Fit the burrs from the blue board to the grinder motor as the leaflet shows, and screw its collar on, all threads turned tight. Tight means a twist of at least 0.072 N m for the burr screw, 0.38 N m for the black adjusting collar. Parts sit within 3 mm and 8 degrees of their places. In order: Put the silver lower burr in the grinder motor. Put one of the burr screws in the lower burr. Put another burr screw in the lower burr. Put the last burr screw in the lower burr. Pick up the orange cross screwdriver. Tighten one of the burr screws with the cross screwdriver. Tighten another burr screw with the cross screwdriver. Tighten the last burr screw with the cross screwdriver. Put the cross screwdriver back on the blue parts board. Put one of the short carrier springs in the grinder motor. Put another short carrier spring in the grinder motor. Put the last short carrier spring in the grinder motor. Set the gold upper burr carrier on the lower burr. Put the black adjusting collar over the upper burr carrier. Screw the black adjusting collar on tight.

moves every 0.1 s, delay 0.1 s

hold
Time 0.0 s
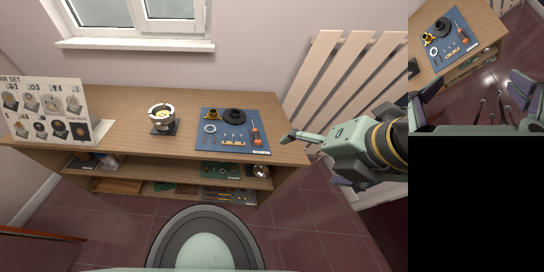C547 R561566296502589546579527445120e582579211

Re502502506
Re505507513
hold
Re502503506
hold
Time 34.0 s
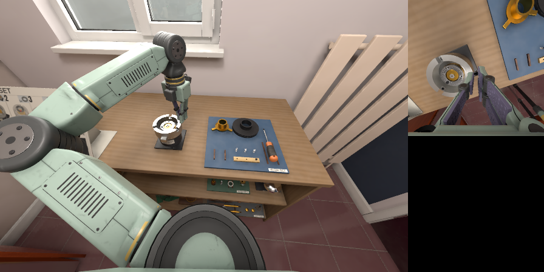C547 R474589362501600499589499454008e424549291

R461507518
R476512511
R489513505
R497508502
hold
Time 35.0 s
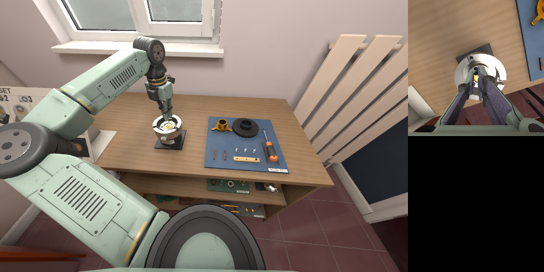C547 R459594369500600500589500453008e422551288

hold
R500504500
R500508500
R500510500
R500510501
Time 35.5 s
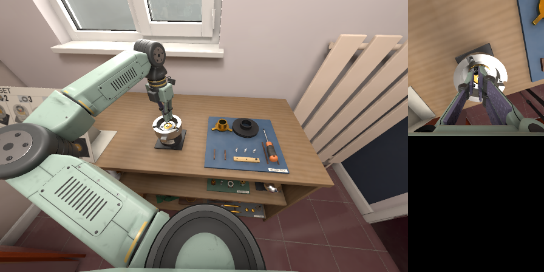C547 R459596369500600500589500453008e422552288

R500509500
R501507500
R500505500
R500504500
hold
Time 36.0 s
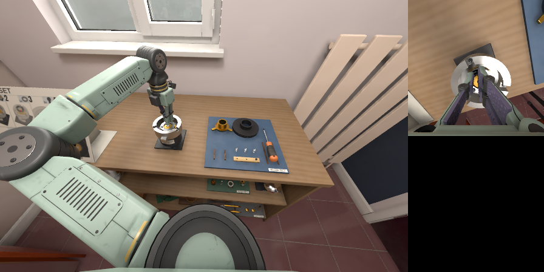C547 R460600369500600500589500453008e421554288

R500501500
hold
hold
R500500500500500500510
R500500500500500500507
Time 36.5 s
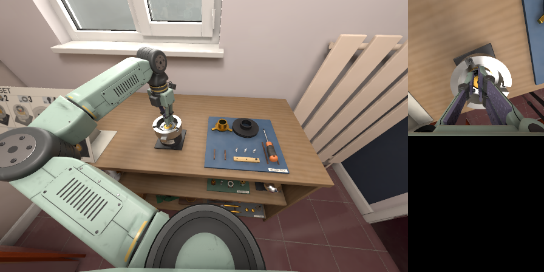C547 R460600369500600500589500453008e421554288

hold
hold
hold
hold
R500492500
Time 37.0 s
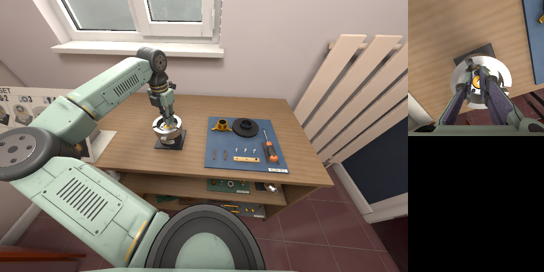C547 R460600369500600500589500453015e421554288

R501484500
R509481497500499500500
R519484493500498500500
R533490488500495500500
R544496483500492500500
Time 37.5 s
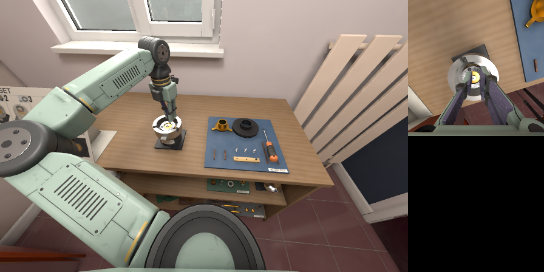C547 R465593367500600500590500456015e423550289

R552502480500490500500
R555506480500488500503
R558508479499486499503
R557510479499485499500
R557512478500485499500e517496523
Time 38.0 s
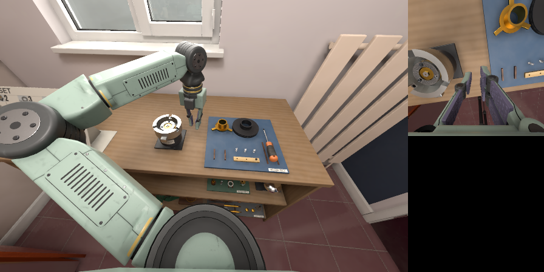C547 R494595356500600500597500476018e428544294

R555513479500485500500e517507529
R556514480500484499500e522505531
R557515480500484499500e526510535
R556515479500485499500e530508535
R556516479500486499500e535500532
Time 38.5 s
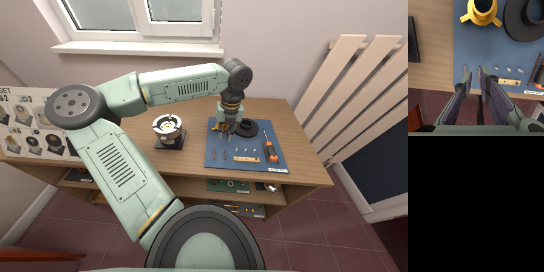C547 R525602344499600500600500505018e439545309

R554517480500488499500e538502531
R552518481500489499500e540514533
R543518484500492499500e536514527
R535518487500494499500e531506519
R521514492
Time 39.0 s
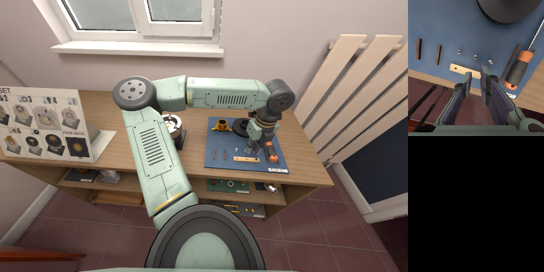C547 R551612334499600500597500524018e460549326

R511510496
R504506499
R501502500
R500500500
hold
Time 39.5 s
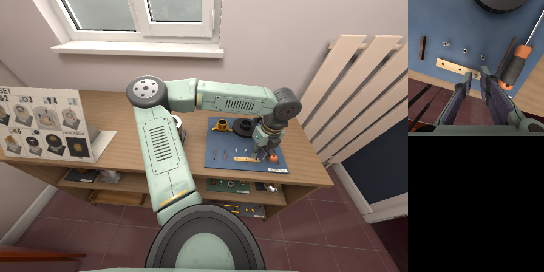C547 R556616333500600500597500526018e466550329

hold
hold
hold
hold
hold
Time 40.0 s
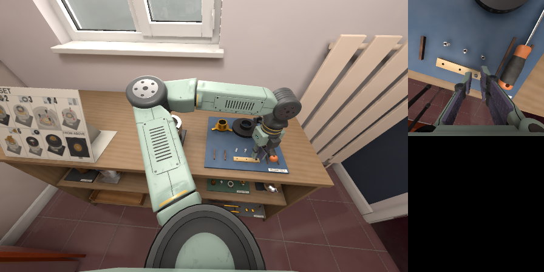C547 R556616333500600500597500526018e466550329

R500503500
R500506500
R500508500
R500507500
R500505500
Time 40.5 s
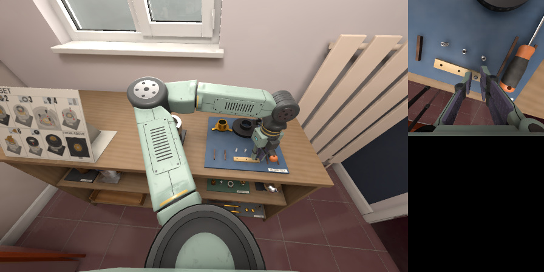C547 R556619333500600500597500526018e466551330

R500503500
hold
hold
R500500500500500500482
hold
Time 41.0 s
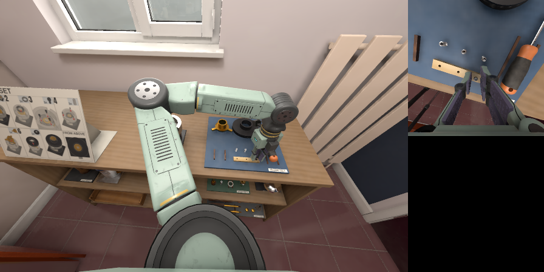C547 R556620333500600500597500526018e466552330

hold
hold
hold
hold
hold
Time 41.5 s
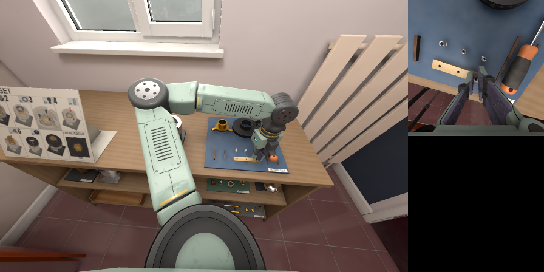C547 R556620333500600500597500526008e466552330

hold
R500492500
R499484501
R494481502500499500500
R488483503500498500500
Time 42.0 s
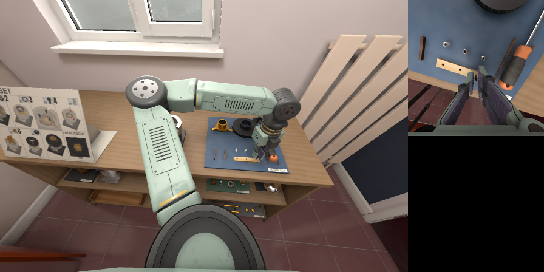C547 R555615333500600500597500526008e465550329

R476482507500495500500
R464481511500490501500
R454480514499486500500
R449480515499483500500e459497469
R445481517500480501500e461497466
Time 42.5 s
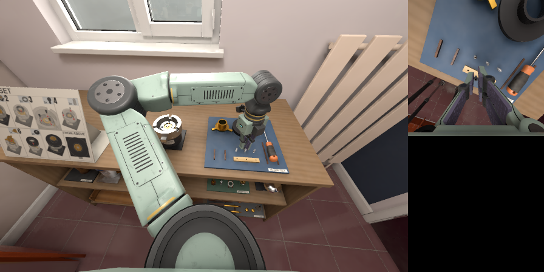C547 R538605338501600500591499542008e452546320

R444482517500477501500e465496465
R444484517500476501500
R444485517500476501500
R444486517500477501500
R444486517500477501500
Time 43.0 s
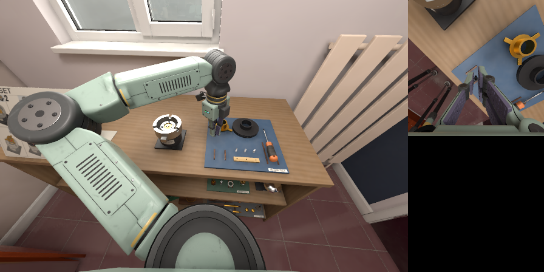C547 R508596347501600500565499576008e433544301

R443487517500477501500
R444489517500478500500e487500476
R445492517500481501500e489502480
R446496517500484501500
R454501514500488501500
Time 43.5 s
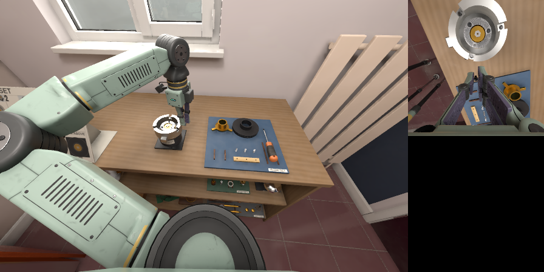C547 R477590357501600500530500595008e424543286

R465507510500492501500
R479511507
R492511503
R499507501
hold
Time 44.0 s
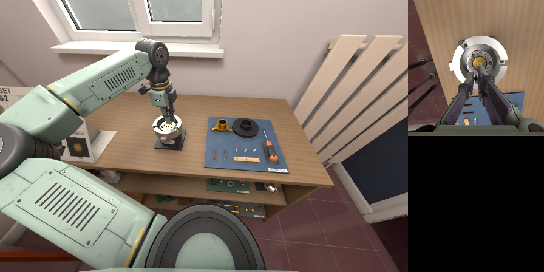C547 R463594361500600500521500598008e422545282

hold
R500500500
hold
hold
hold
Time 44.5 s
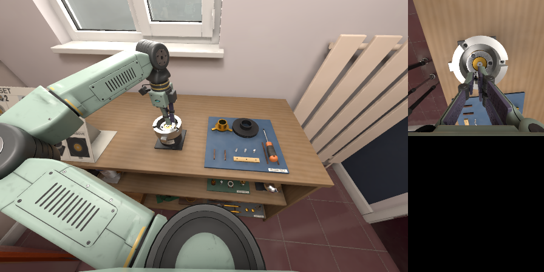C547 R464594361500600500521500598008e421546282

hold
hold
R500504500
R499508500
R499510500
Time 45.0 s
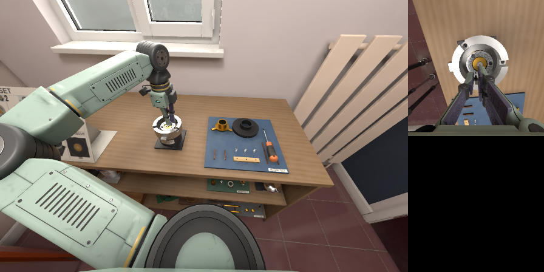C547 R463595361500600500521500598008e421546282

R500509500
R500507500
R500506500
R500506500
R500505500
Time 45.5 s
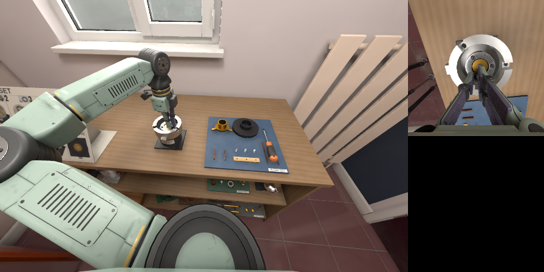C547 R463599361500600500521500598008e421548282

R500503500
hold
hold
R500500500501500500510
R500500500500500500507
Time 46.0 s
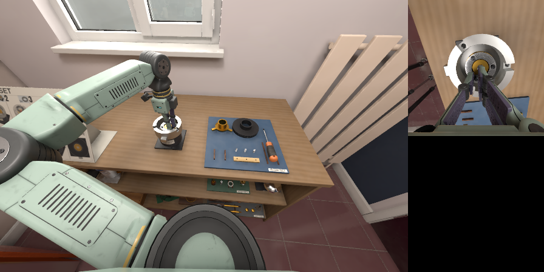C547 R463601361500600500521500598008e420548282

hold
hold
hold
hold
hold
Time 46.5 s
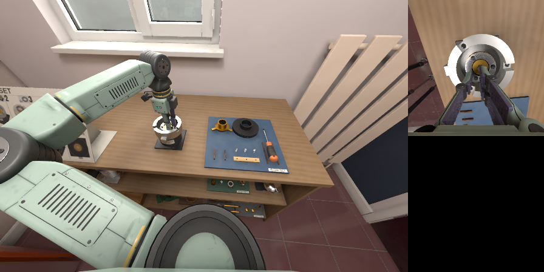C547 R463601361500600500521500598015e420548282

hold
hold
hold
hold
R500492500
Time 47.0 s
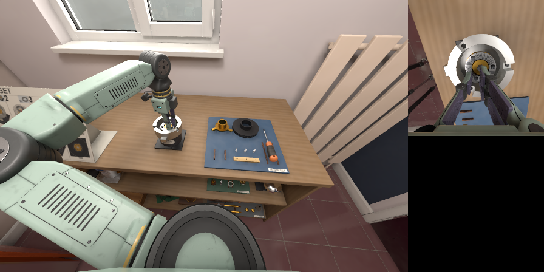C547 R463601361500600500521500598015e420548282

R501484500
R508482499500501500500
R518484497500504500503
R533488494500508500503
R545494492500512500509e508497515
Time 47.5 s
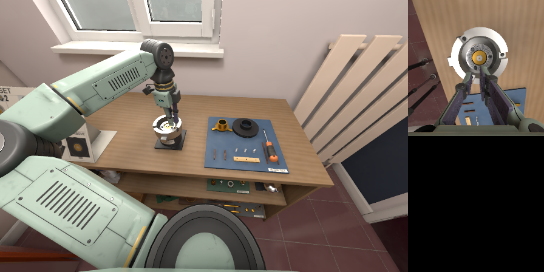C547 R469593360500600500525500597017e422545283

R553499490500517500500e510500521
R558502490500520499517
R559504489500523499500
R558506489500525500515
R559508489500526500500
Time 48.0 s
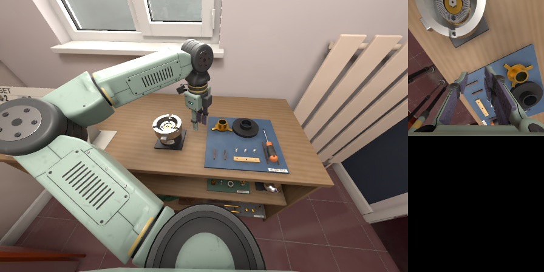C547 R499593354500600500557500582036e429543295

R557509490499526499510
R558509490499528499500e529508537
R559510490500528499500e533508537
R559511489500527499500e538507536
R557511490500525500500e540506533
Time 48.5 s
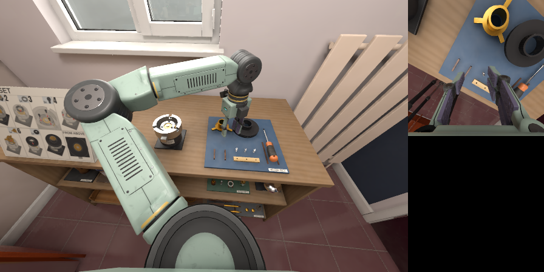C547 R530598348500600500590500543048e445545314

R557512490500524500500e543507531
R557513489500523499500
R556514490500521499500
R553515491500518499500
R545515492501513499500
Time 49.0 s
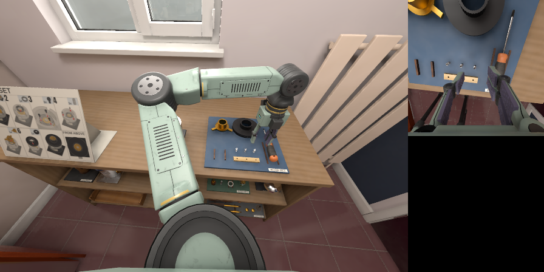C547 R561605342499600499600501501048e469548330

R536514493501509499500
R523512496
R511510499
R503506500
hold
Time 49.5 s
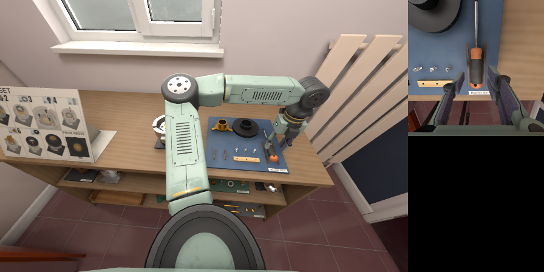C547 R575612340500600500600500490048e485551336

hold
hold
hold
hold
hold
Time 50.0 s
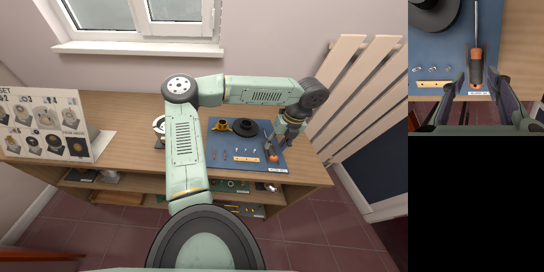C547 R575612340500600500600500490048e485552336

hold
hold
R501504500
R501509500
R501512500500499500500
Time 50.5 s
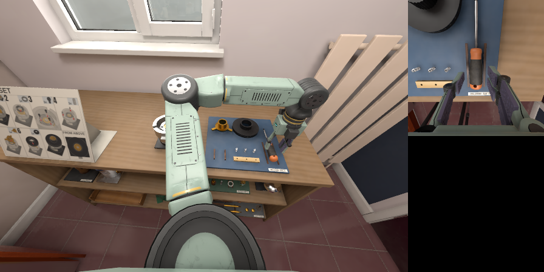C547 R575613340500600500600500491048e485552336

R501513500
R500514500
R500514500
R500510500
R500506500
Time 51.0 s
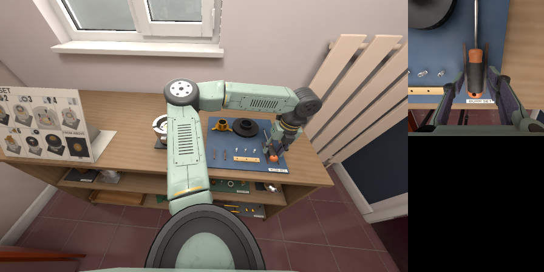C547 R576620340500600500600500491048e485555337

R500503500
hold
hold
R500500500500500500481
hold
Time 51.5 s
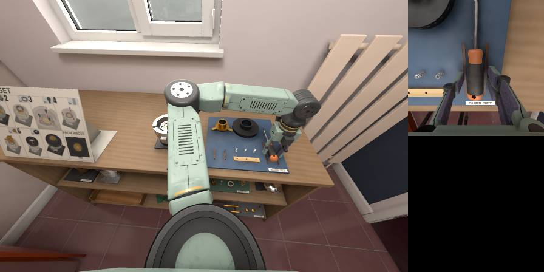C547 R576621340500600500600500491048e485556337

hold
hold
hold
hold
hold
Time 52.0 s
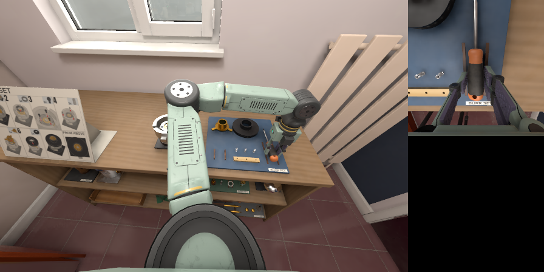C547 R576621340500600500600500492033e485556337

R500500500500500500494
hold
hold
hold
hold
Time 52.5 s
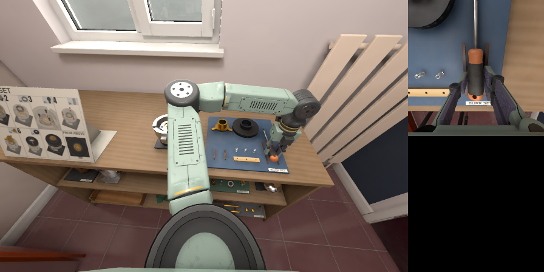C547 R576621340500600500600500492032e485556337

R500491500
R500481500
R498471500499499500500e497490497
R496465499498497499500e494490496
R489468498497492497500
